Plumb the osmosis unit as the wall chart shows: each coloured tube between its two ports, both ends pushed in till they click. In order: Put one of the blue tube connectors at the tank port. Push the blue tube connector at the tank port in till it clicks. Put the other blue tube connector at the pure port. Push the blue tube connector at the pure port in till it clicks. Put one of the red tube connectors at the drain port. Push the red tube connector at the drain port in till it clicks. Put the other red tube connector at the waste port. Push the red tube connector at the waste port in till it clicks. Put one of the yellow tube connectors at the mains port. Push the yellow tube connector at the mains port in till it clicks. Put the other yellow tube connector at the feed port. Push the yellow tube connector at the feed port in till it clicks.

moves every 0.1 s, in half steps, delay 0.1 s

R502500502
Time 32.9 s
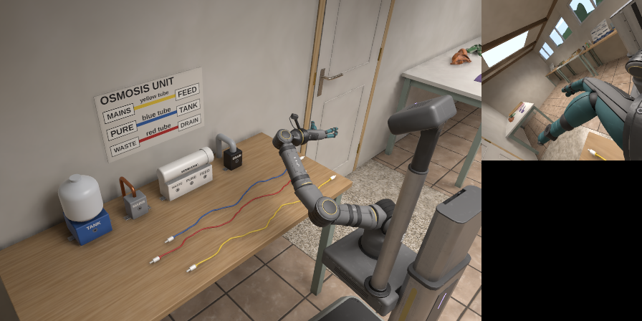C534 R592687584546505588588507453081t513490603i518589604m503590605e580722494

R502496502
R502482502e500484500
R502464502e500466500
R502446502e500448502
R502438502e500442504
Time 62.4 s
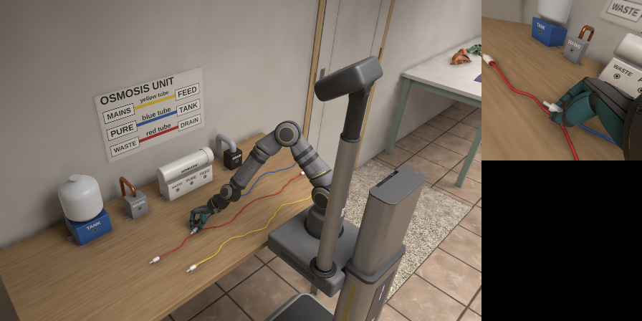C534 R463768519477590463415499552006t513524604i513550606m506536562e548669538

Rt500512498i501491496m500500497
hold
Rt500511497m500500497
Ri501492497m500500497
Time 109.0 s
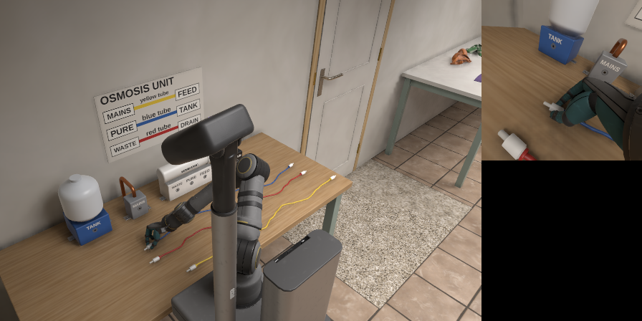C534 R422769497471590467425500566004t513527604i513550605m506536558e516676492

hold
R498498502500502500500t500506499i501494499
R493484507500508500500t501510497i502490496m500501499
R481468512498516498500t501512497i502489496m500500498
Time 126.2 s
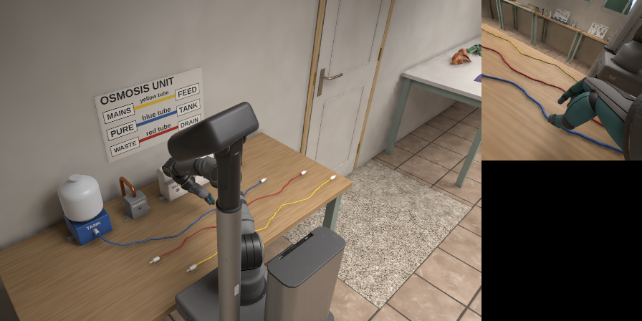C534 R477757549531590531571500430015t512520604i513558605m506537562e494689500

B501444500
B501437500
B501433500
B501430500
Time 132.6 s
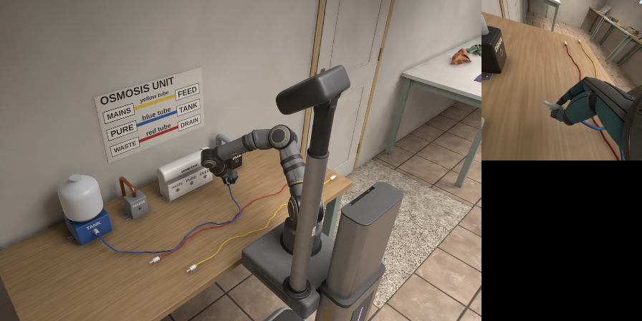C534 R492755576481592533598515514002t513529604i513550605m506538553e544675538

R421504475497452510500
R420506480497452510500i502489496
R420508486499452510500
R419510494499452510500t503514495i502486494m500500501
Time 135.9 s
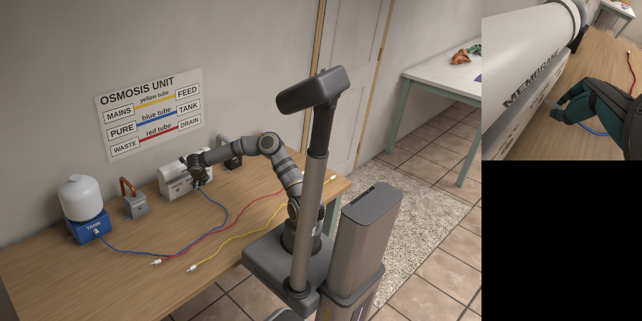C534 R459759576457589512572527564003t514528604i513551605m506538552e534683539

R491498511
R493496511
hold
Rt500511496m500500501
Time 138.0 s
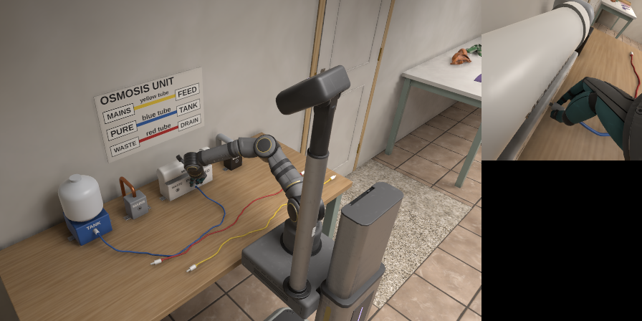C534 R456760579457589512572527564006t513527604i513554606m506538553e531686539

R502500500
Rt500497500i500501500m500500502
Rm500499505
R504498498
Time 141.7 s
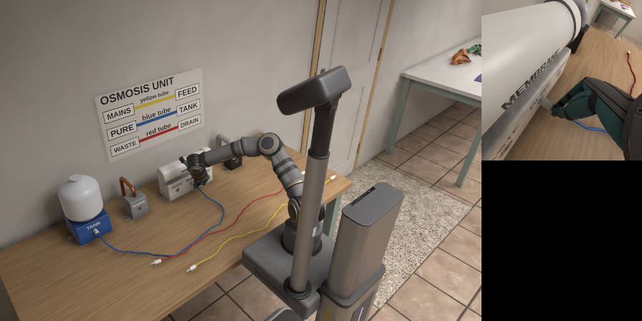C534 R459760576457590512572526564000t512532605i514544606m505537554e534685540

hold
hold
R498500504t504533483
R502500500t503524489i504478489m500500502
R502500498t501507496i501495497m500499506
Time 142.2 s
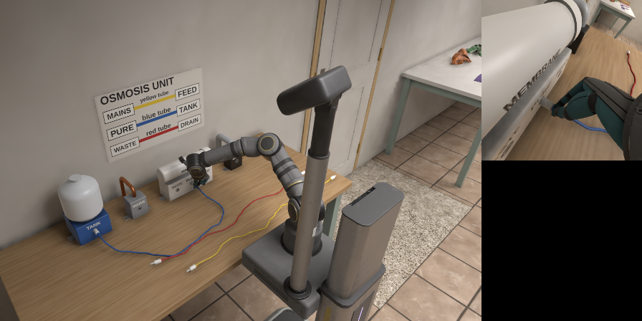C534 R459760576457590512572526564000t512532605i514544606m505538553e534685540

R502500500t500495499i499507499m500500507
Rt500493499i499509499m500500505
Rt500492500i499509500m500500504
R502498500i499506500m500499503
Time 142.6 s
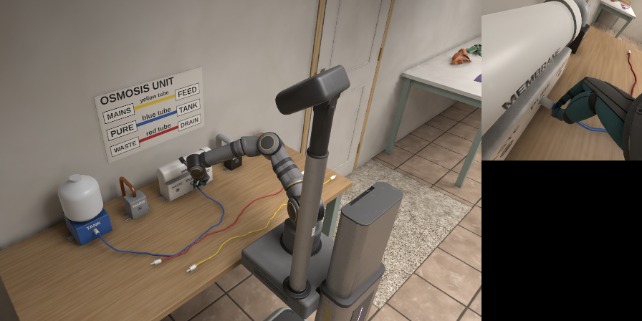C534 R459760576457589512572527564001t512529604i513549605m505537559e534684540

Rt501498500i500501500m500500502
Rm500500501
Rt500501500
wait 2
R502498502
hold
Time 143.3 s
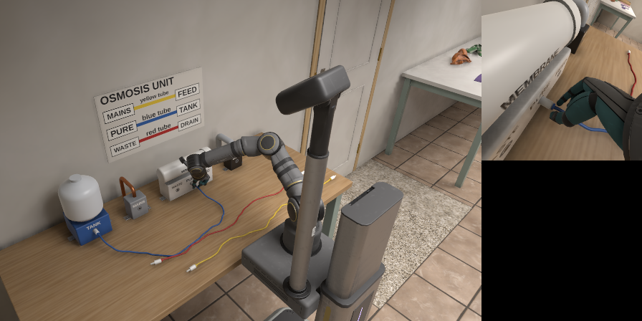C534 R459760576457589512572527564007t513525604i513553605m505537562e535684540

hold
hold
R508480495t500496500i500504500
R521462490500502500500t500494500i500506500
R547444489502506498500
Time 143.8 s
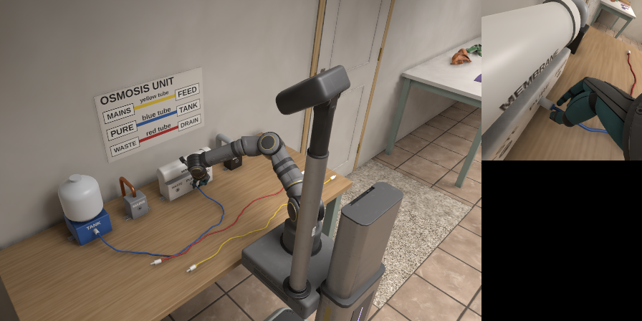C534 R460759576457589512572527564008t513525604i513554605m505537562e535684540

R574444495502514496500
R599452505501526494500
R616464515499538492500
R623474522499546492500
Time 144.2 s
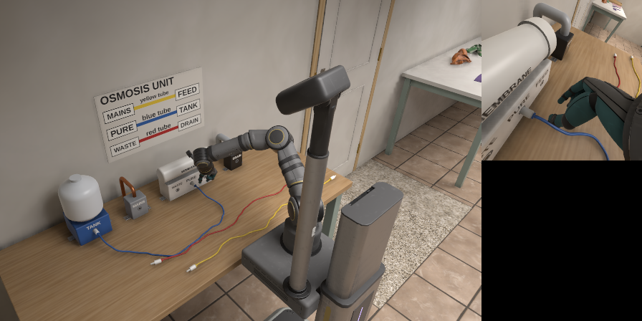C534 R470750575459590516577525559015t513520604i513559605m505537562e543675537

R625484528501548490500e551474489
R626490532501548490500e547480491
R626494536501548488500e544486494
R626496538501548490500
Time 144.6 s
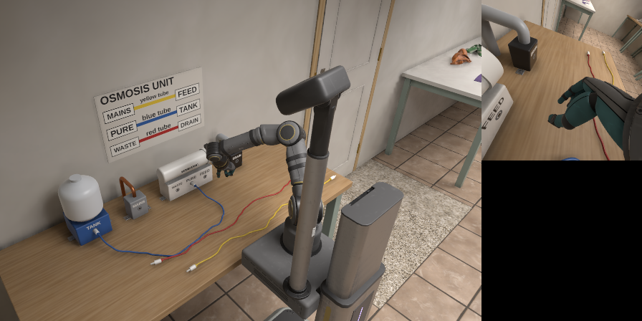C534 R491747580469591526591521537016t513520604i513559605m505537562e552669535

R626500538501550490500
R624502540501548490500
R623502542501548490500
R621504543501548490500
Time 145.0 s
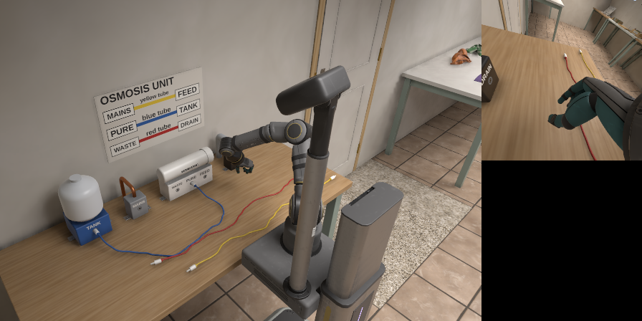C534 R513747586482592534598515510016t513520604i513559605m505537562e559667534

R621506545501548490500
R621508543501548490500
R621510545503548490500e528524519
R621512545503548490500
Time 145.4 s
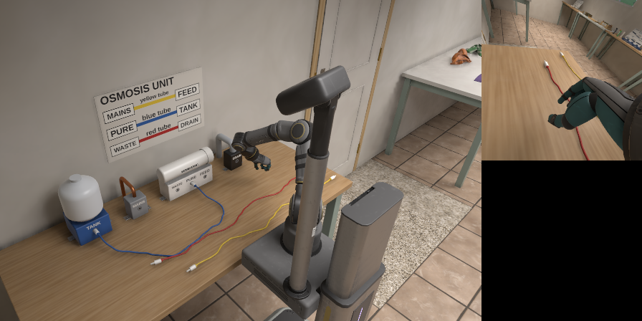C534 R534748594498593537598510482016t513520604i513559605m505537562e563668535

R619514547503548490500
R619516549501546490500
R617518547501546490500
R613522545501544490500
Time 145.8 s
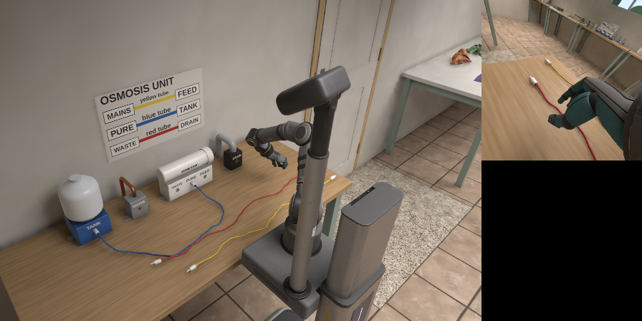C534 R555750602514592537589505455016t513520604i513559605m505537562e568673539

R605526542503542490500
R584530534503536492500
R561532526501528494500
R536522515502518496500
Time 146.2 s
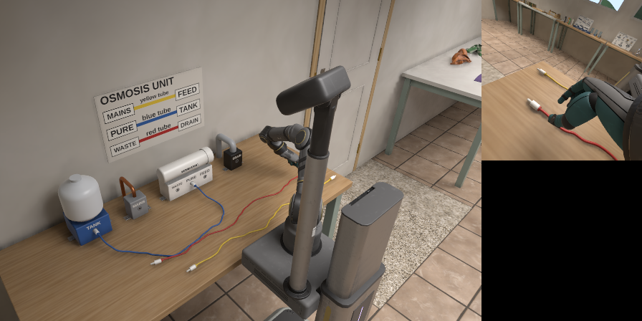C534 R574754609527591532575501434016t513520604i513559605m505537562e570682544

hold
hold
hold
R498500500
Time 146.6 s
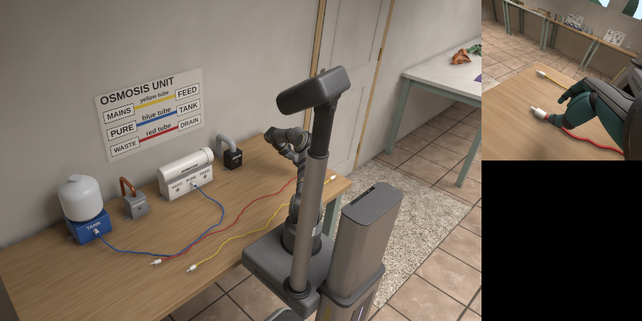C534 R578757611531590530570500428016t513520604i513559605m505537562e570687547

hold
R502506504
R511514511500502500500t500505500i500497500m500500499
R520524518500504500500t500502500i499499500m500499500
R524534524500508500500t500502500i500499500m500499500
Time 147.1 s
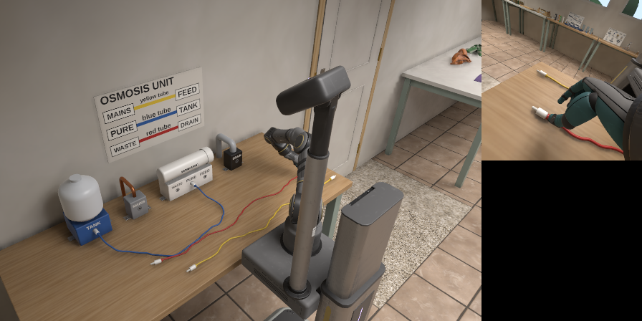C534 R579758612531590530569500428013t513521604i513558605m505537562e569688547

R522540522t500505499i500495499m500500499
R516544517500506500500t500501500i500500501m500501500
R509540509t500504499i500497499m500501499
R505534506t500497501i500501501m500500501
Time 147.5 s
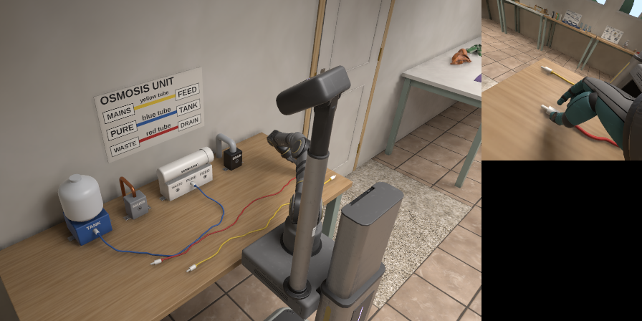C534 R583765616532590529567500425009t513525604i513556605m505537562e568695550

R502524502
hold
hold
hold
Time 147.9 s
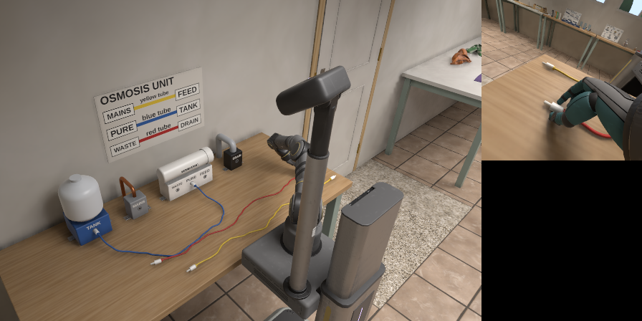C534 R583769616533590529566500425010t513523605i513556606m505536562e568699551

Rt500505500i500494500
hold
Ri500493500
Rt499505500i500491499
Rt499505500i500491499
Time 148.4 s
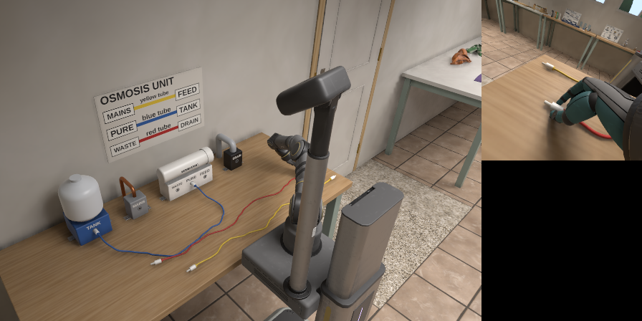C534 R583769616533590529566500425005t513527605i513554606m505536562e568699551

Rt500502499i501494498
Rt501506498i502491497m500500499
Rt501510496i502487495m500500497
hold
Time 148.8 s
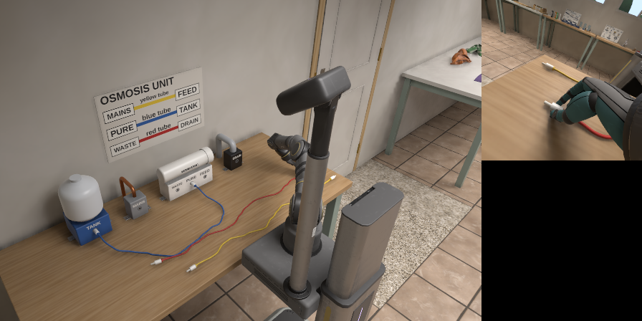C534 R583769616533590529566500425003t513528605i513551606m505536562e568699551

Rm500500497
Rm500500497
hold
hold
R490486501498496500500t501517494i503483494m500500497
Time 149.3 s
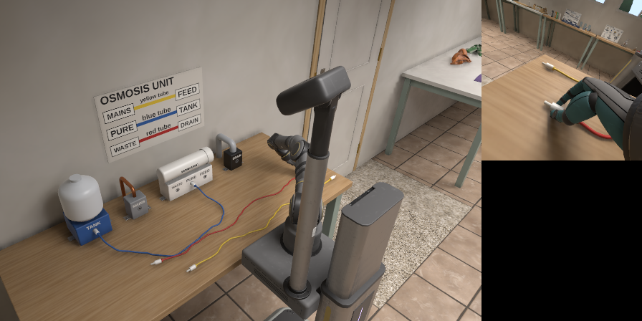C534 R583769616533590529566500425003t513528604i513550606m505537558e568699551

R482468498498488502500t503525489i505475488
R467454495498476502500t502523491i504477490
R455452490500466504500t502516494i503485494m500500498
R445460489498458504500t502517494i503483493
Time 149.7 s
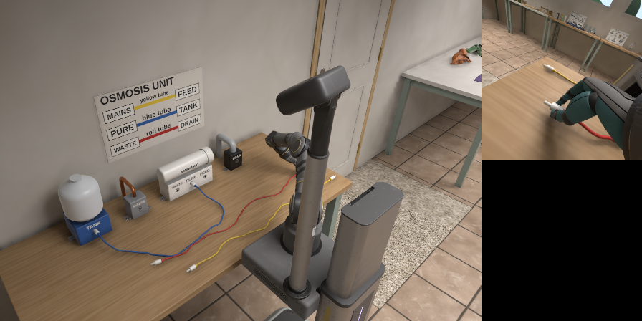C534 R580764615530590531572500431002t513529604i514550606m506537555e568694549

R437466488499456506500t502520492i503480491m500501498
R433474488497454506500t503522491i503477490
R431478491497454506500t503525489i504475488
R431484493499454506500t503526489e502464482
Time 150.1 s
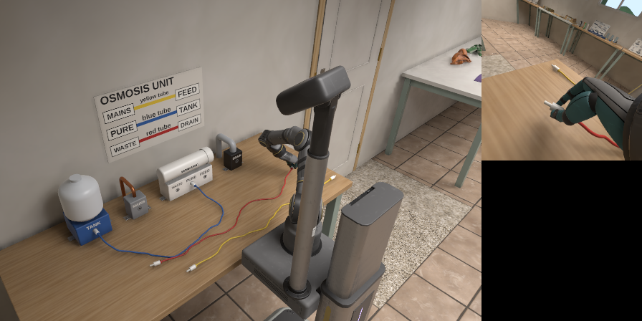C534 R569758614518591536588502452003t513529604i513550606m506538553e569683545

R429486493499456506500i505475488
R429490493499456506500
R429490493499454506500
R429494495499454506500
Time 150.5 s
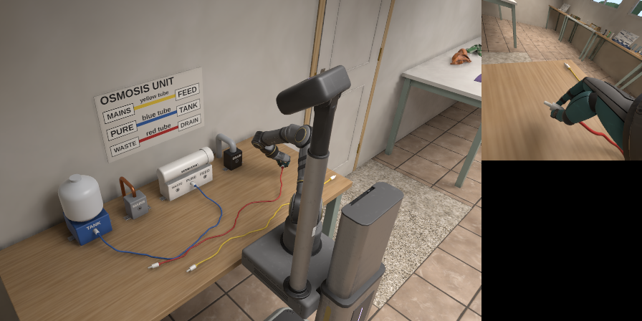C534 R556756612505592539597505477002t513529604i513550606m506538553e569677542

R429494497499454506500t503523490i504477489
R428496499497454506500t503521491i504479491
R428498501497454506500t502514495i502486495m500500499
R428500503499454506500t502512496i501487496
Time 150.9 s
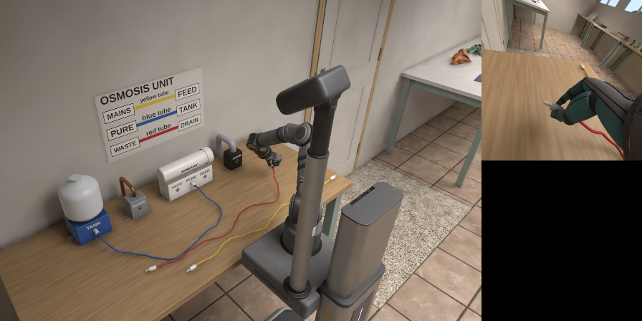C534 R544755612491593537600508504002t513529604i514550606m506538553e568674540

R428502505499456506500
R428502507499454506500
R429504509499454506500
R431506513499454506500
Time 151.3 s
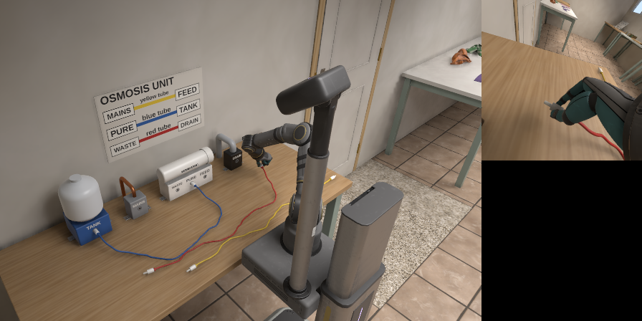C534 R531756612479593532595511530003t513528604i513551606m506538552e566673539

R431508517499454506500
R432512523499454506500e500524516
R434514528499456506500t502514495i502485494m500500501e498530520
R445514531500466504500t502516494i503483493e494534521
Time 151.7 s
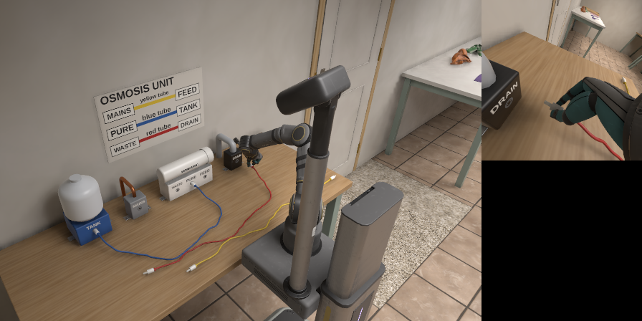C534 R519757615469592523583514554003t513528604i513550606m506538552e566675541

R455514530500476504500t503519493i504481492
R472510521500486502500t503522491i504479491
Rt503524490i502476489
Rt505525488i498474486
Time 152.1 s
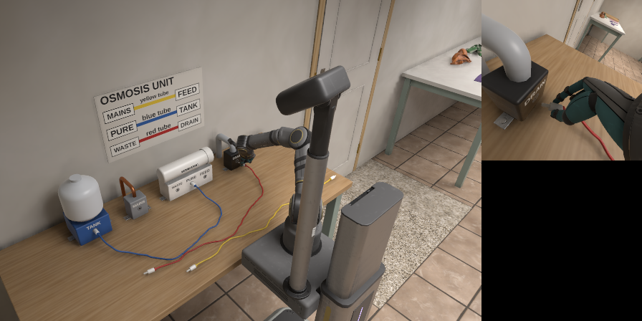C534 R511760619464591518574516565002t512529604i519550606m506538553e564681544

Rt506519493i500480492
Rt505512496i500488496m500500499
hold
hold
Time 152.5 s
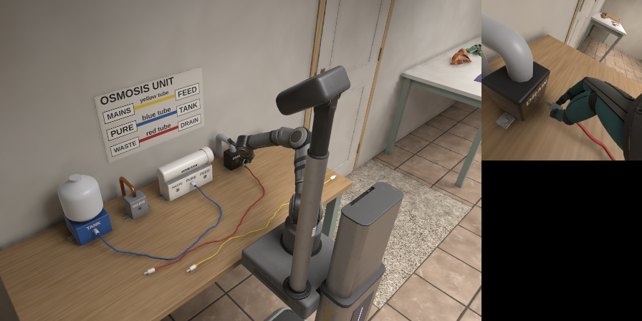C534 R511760619464591518574516566003t514528605i514550606m506538552e564681544

hold
hold
hold
hold
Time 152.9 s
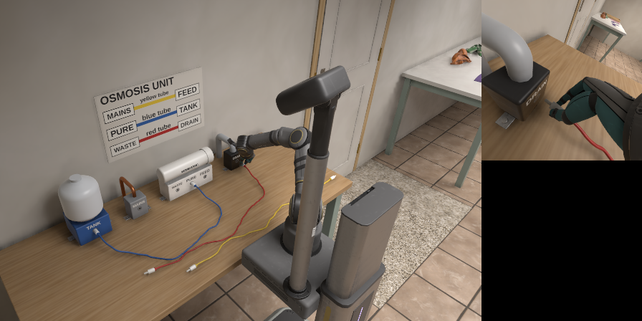C534 R511760619464591518574516566003t516529604i513550606m506538552e564681544

hold
hold
R494500503t499512496m500500501
R488500503
R485500508
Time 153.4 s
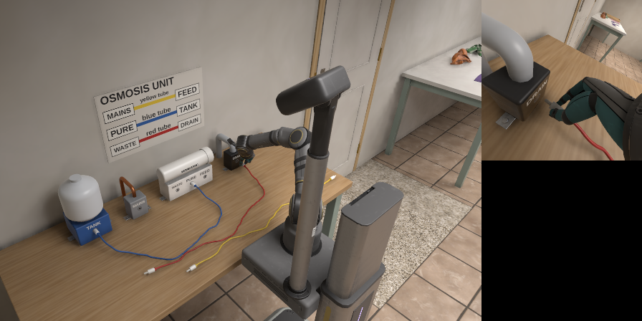C534 R511760620464591518574516566003t515529604i513550606m506538552e564681544

R485498509
R487498509
R489498509
R493498511
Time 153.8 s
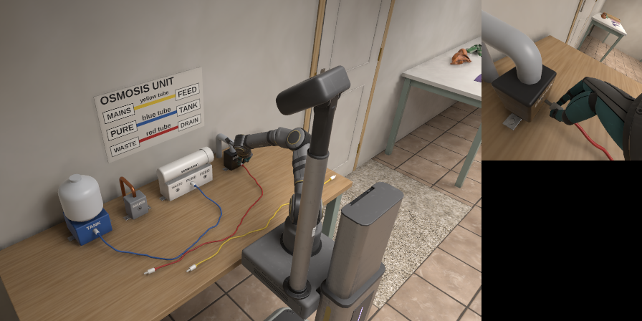C534 R508760621464591518574516566003t514529604i513550606m506538553e562683545

R495498513
R497498510
R499498506502500500500
hold
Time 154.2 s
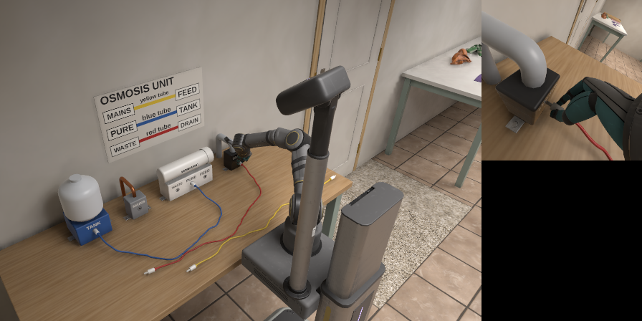C534 R508759623464591518574516566003t513528604i513550606m506538553e561684546

Rt502515495i503484494
Rt503518494i503482493
Rt503522491i504477490
R495500507t504526488i505474487
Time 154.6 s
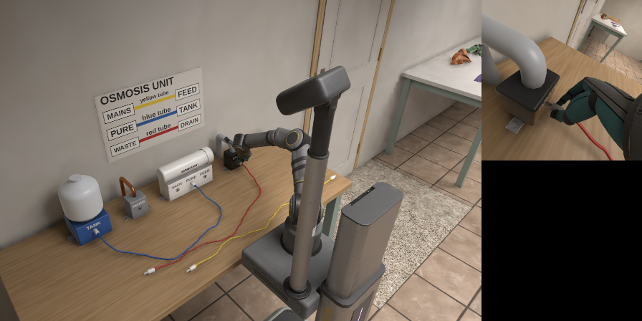C534 R508759623464591519574515566003t513529604i513550606m506538553e561684546

R493500511t504529486i506471485
hold
R493500507t506528486i506471484
R496502502
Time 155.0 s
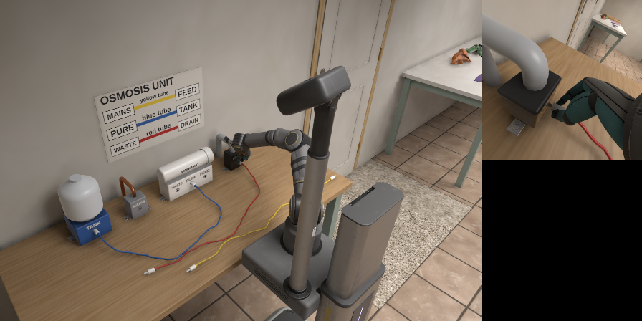C534 R507759624464591519574515566002t511529604i513550606m506538553e560685546

R498504500t505522491i504477490
Rt501508498i501492498
Rt499500500i500501500
Rt499499500i499501500
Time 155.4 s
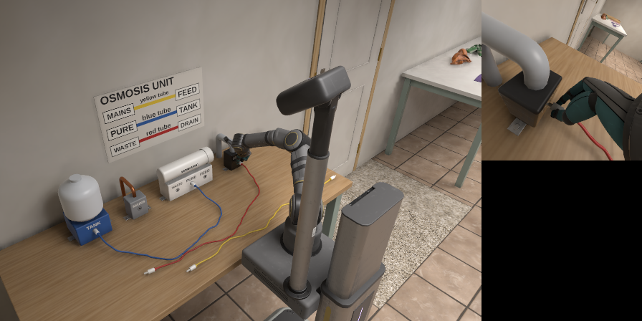C534 R507760624464591519574515566003t512529604i513551606m506538553e560685546

Rt499498500i500502500
Rt500498500i500502500
Rt500495499i500505499m500500501
Rt501495499m500501503
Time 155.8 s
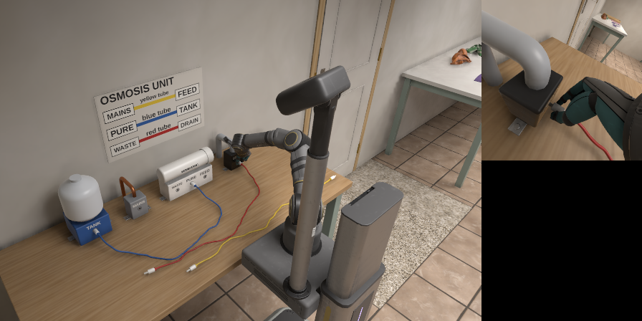C534 R507760624464591519574515566007t511526605i513553606m506538553e560685546

Rt501497500i500502499m500499506
R500500500m500499504
R502500498m500499506
R515502485
